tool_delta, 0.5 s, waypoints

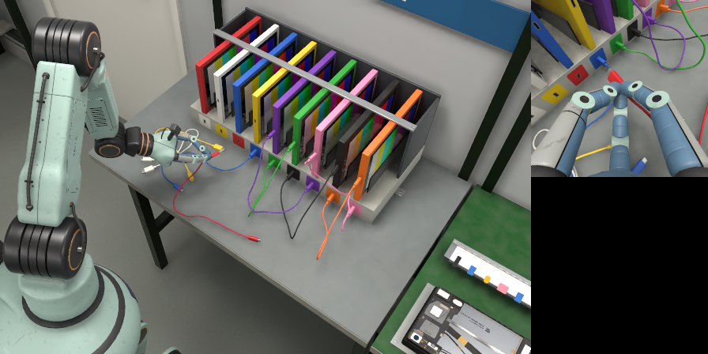R -171 1089 928, 87 46 18, -14 57 -81, 0, tips 0 -5 149, 6 4 149, -5 5 149. Base. Camera 1205, -1 79 62, 100 1 0

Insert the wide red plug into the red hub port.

R482495520507507469505t500513493i485490491m516489490 B500500500
